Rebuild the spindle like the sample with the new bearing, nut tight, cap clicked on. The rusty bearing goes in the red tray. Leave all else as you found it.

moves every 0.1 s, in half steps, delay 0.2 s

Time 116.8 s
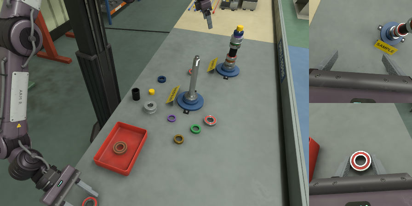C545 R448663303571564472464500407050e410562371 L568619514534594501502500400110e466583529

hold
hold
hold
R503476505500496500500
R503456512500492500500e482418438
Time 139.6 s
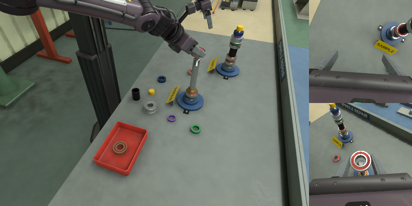C545 R538602416570565531540500408050e436525350 L568619514534594501502500400110e466583530

R500526502
R499530502
R498526500
R496526499
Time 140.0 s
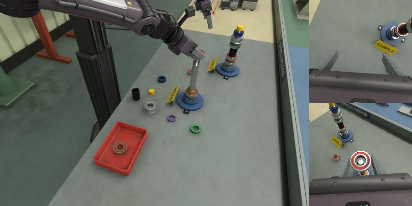C545 R538604416570565531540500408050e437527350 L568619514534594501502500400110e466583530

R495524497
R495534495
R495542495
R495544495
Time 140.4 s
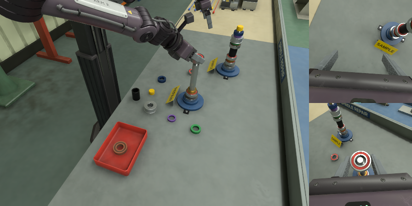C545 R538609416571563531540500409050e437529351 L567619515534594501502500400110e466583529

R495546495
R495548495
R495552495
R495550495
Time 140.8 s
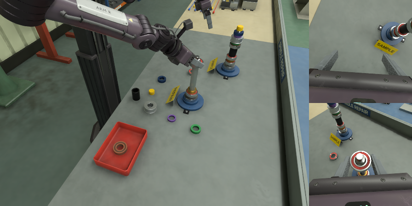C545 R538614416571563532541500409050e438532352 L568619515534594501502500400110e467583529

R495552495
R495552495
R495550495
R495550495e519516512
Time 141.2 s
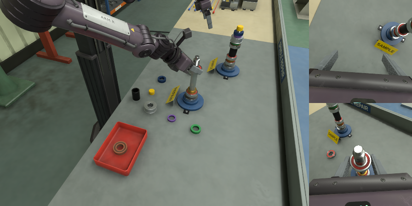C545 R538622416571563532541500409050e440536353 L568619515534594501502500400110e467583530

R495552495
R495552495
R495552495
R495550495
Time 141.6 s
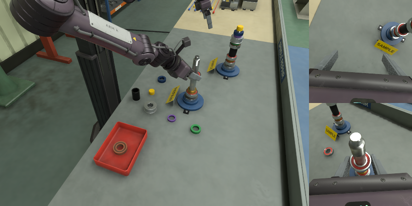C545 R538628416571563532541500409050e443539355 L568619515534594501502500400110e466583529

R495550495
R495552495
R495550495
R495550495
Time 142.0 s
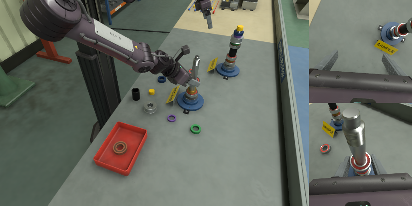C545 R538637416571563532541500409050e445543358 L568619515534594501502500400110e466583529

R495550495
R494544493
R492536494
R492538494497500505500
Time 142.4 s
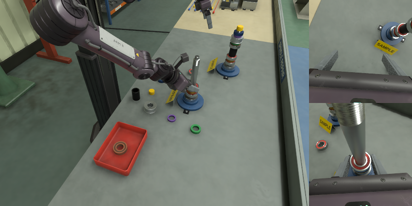C545 R538644416571563532541500409050e447547361 L568619515534594501502500400110e466583529

hold
hold
hold
R493520496
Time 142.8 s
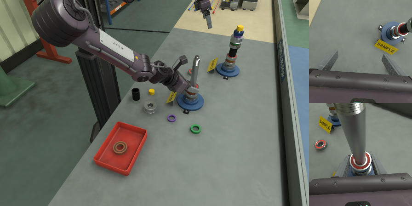C545 R538645416573561532541500409050e447549362 L567619515535594501502500400110e467583529

R495512497496500509521
R496504499
R496500501
hold
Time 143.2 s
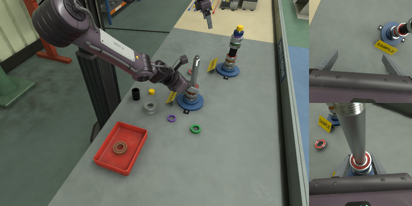C545 R538645416571562532541500409050e447548361 L568619515534594501502500400110e467583529

hold
hold
R498498500
hold
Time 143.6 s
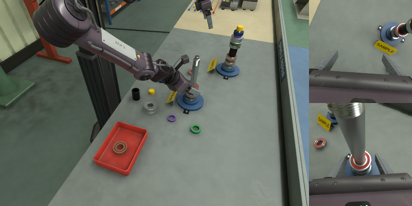C545 R538646416570564531541500409071e447548361 L568619514534594501502500400110e466583529

hold
hold
hold
R480490495
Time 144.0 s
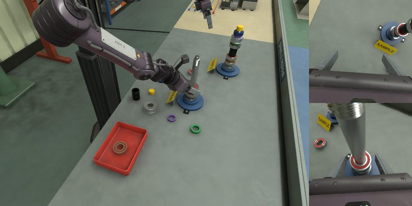C545 R538645416570564531541500409071e447548361 L568619514534594501502500400110e466583529

R456480489500500500484
R431480487
R411484492
R400496503e445484485
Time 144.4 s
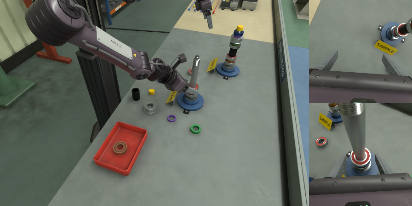C545 R535644415570564531541500409071e443545359 L568619514534594501502500400110e466583529

R400508513e453494493
R400514519e454502499
R400514521e455502501
R402514521e455504503
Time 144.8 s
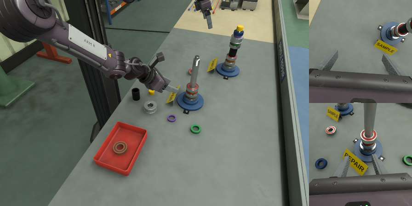C545 R513642414570564531541500409055e430542355 L567619514534594501502500400110e466583529

R400516519e446508508
R402514519e449508511
R407512517
R427510514
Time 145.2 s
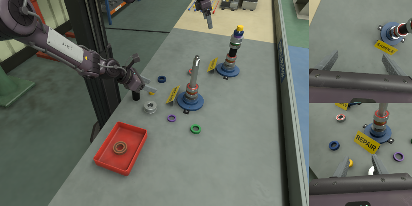C545 R491646419570565531541500409055e419543356 L568619514534594501502500400110e466583530

R451508510
R477504506
hold
R499500502
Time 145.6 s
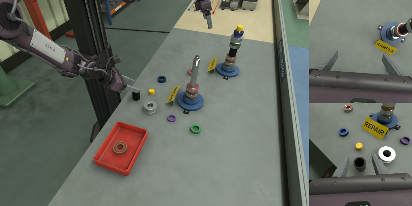C545 R475648421570564531541500409055e413543357 L568619514534594501502500400110e466583529

hold
hold
hold
hold
R501500504
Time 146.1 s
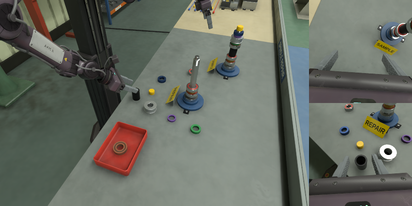C545 R474648422570564531541500409055e412543357 L568619514534594501502500400110e466583529

hold
hold
hold
R501514504
R505532505
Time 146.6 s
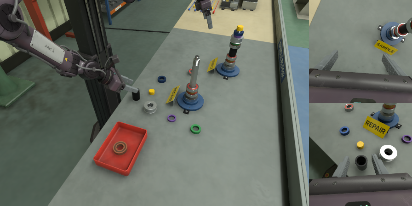C545 R474648422570564531541500409055e412544358 L568619514534594501502500400110e466583529

R510544506
R512548505
R506538507
R501522504500500500460
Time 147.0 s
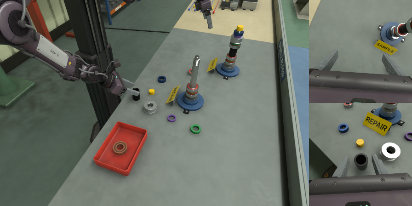C545 R475655422570564531541500409055e415549360 L568619514534594501502500400110e466583529

R498512500498500500460
R499504502498500500460
R499500502
hold
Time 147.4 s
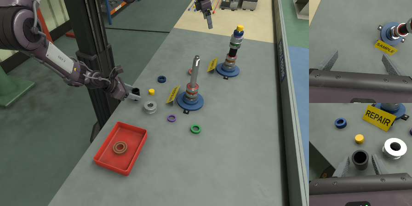C545 R476661423570564531541500409055e417553362 L568619514534594501502500400110e466583529

R498500500500500500460
R498500500500500500466
hold
hold
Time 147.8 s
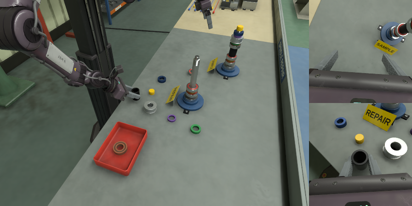C545 R476661423570565531541500409034e417553362 L568619514534594501502500400110e466583529

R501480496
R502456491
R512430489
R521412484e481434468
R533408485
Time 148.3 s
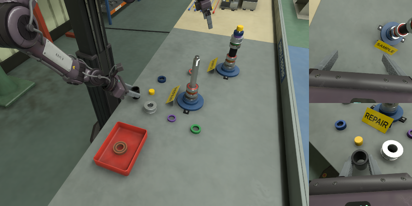C545 R477657422569565531541500409034e416550360 L568619514534594501502500400110e466583529

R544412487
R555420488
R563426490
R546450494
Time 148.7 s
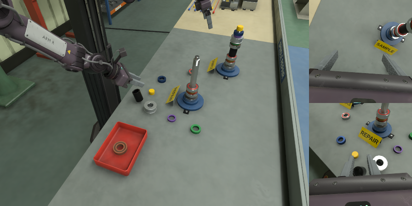C545 R482640419570565531541500409031e411535354 L568619514534594501502500400110e466583529

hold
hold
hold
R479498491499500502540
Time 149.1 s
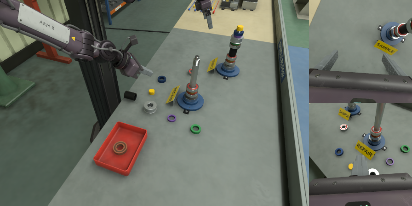C545 R493627416570565531541500409000e410530353 L568619514534594501502500400110e466583529

R459500477496500507540
R437502464494500510540
R421504456495500512540
R411506452495500514540
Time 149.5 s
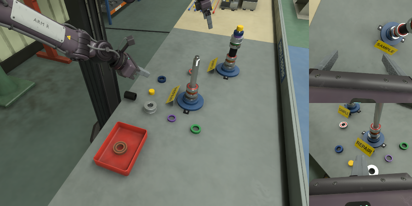C545 R489627414568567530541500409000e406527353 L568619514534594501502500400110e466583529

R409506451493500514540
R411504452493500514537
R419504457493500514500
R438504466495500512500
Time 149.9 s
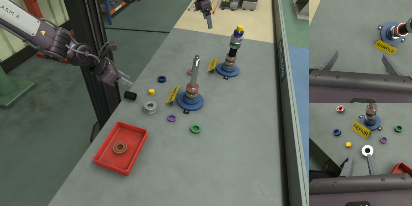C545 R470628403561575527540500409039e393515357 L568619514534594501502500400110e466583529

R459502477498500507500
R479500491499500504500
hold
R499500502
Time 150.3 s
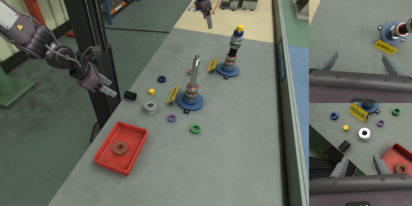C545 R456629395555580524540500409062e386507361 L568619514534594501502500400110e467583529

hold
R501502506499502502500
R506514517499510521500
R512526530500520539500
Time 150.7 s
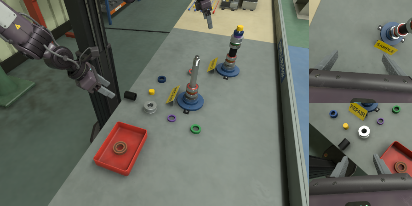C545 R455629394554581524540500409062e385506361 L568619514534594501502500400110e467583529

R518534539501526551500
R519536543500530558500
R519534543496530559500
R517532541496528557500
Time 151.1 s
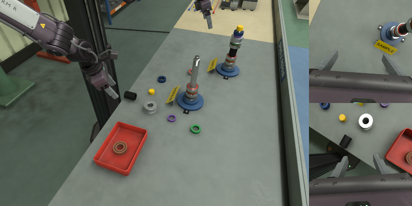C545 R458636401529594518523511403062e393514357 L568619514534594501502500400110e467583529

R517532541498530556500e663584493
R515534544497532561500e674580518
R518532547498532565500e668576542
R519530551498534565500
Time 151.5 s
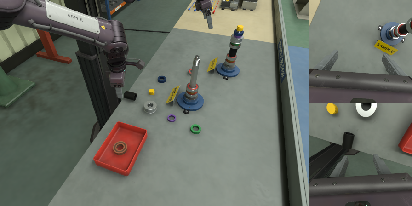C545 R462643409496599514499514401062e422533352 L568619514534594501502500400110e467583529

R517526549498532558500e625554569
R511520545498526550500e608530567
R509512527498516533500e573514550
Re531504523
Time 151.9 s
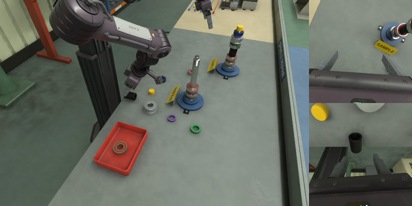C545 R466650420452585520467504406062e454548363 L568619514534594501502500400110e466583530

R499500502500502502500
hold
hold
hold
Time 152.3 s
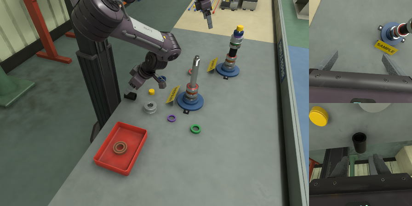C545 R467651422444580522462499407062e464549370 L568619515534594501502500400110e466583529

hold
R498500499
hold
R498498499
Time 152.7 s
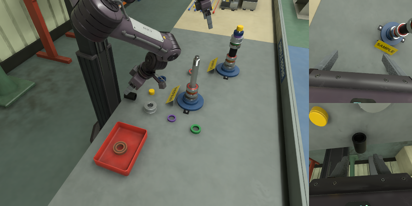C545 R468651422444580522462500407062e463549370 L568619514534594501502500400110e466583529

hold
hold
R498516500e512500507
R499534502e520502515
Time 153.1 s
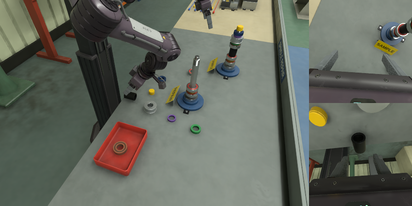C545 R467651422444580522462500407062e463549370 L568619514534594501502500400110e466583529

R499544502e516512523
R498546500e511520526
R498536500
R498522500500500498460
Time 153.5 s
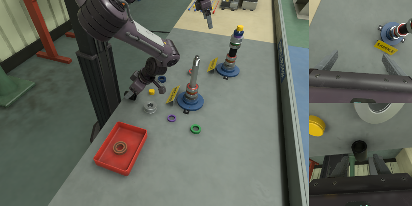C545 R467659422444580522462499407062e466551373 L568619514534594501502500400110e466583529

R498512500500498498460
R496504501500500500460
R498500500
R498500500500500500460
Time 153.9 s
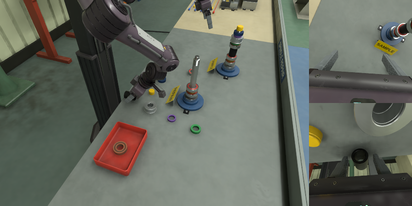C545 R467664422444580522463500407055e467553376 L568619514534594501502500400110e466583529

R498500500500500500464
hold
hold
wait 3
R502476500
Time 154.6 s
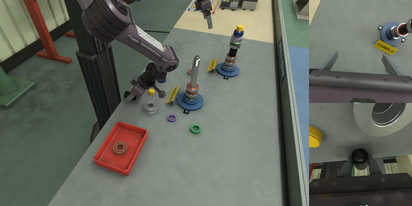C545 R467664422444580522462500407035e467554376 L568619514534594501502500400110e466583529

R508452498499498496500
R525440494496490483500
R543434489492482467500
R560426485489478457500
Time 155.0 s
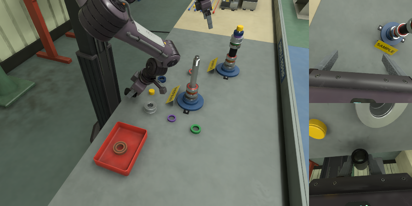C545 R469657422446582521464500407035e466551373 L568619514534594501502500400110e466583529

R570422484489476455500
R577420487491476455500
R578420488493478454500
R579420492497476449500
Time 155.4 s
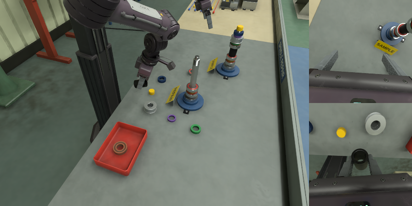C545 R483641418473596506481501402035e464539364 L568619514534594501502500400110e466583529

R580420496503474446500e458448463
R582418498507474445500e446452466
R582418498507474447500
R582414498505476447500
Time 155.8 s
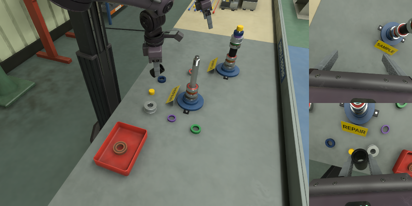C545 R500625417507600503498504400035e458527356 L568619514534594501502500400110e466583529

R581414500506476449500
R577420503506476449500
R571428505506476451500
R563450503508478457500
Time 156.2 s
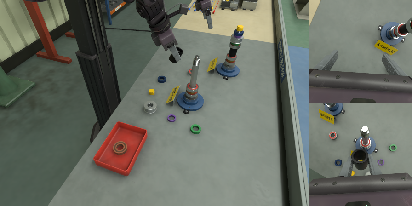C545 R520604416548587514522504402035e444520350 L568619514534594501502500400110e466583529

R556478502509482463500
R548504500511486468500
R537518501509488477500
R519514501505492486500
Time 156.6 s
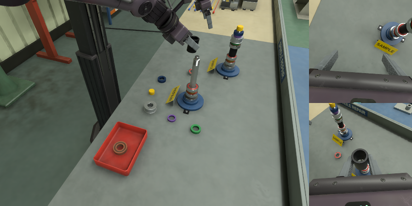C545 R534596416569567527537500407035e434521349 L568619514534594501502500400110e466583529

R505506503
hold
hold
hold
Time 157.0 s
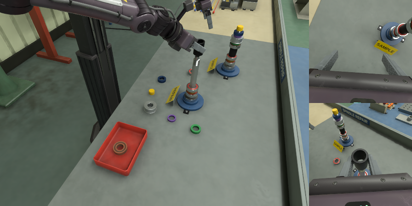C545 R538598416573560532541499409035e434525349 L568619514534594501502500400110e466583529

hold
hold
R497500503
hold
hold
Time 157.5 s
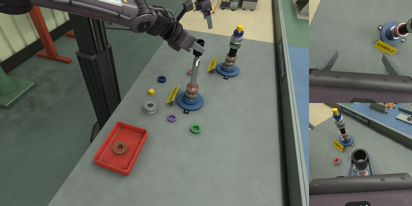C545 R538598416573560532541499409035e434525350 L568619514534594501502500400110e466583529

hold
R498512500
R500526498e511506501
R498532500502500500500e516510504
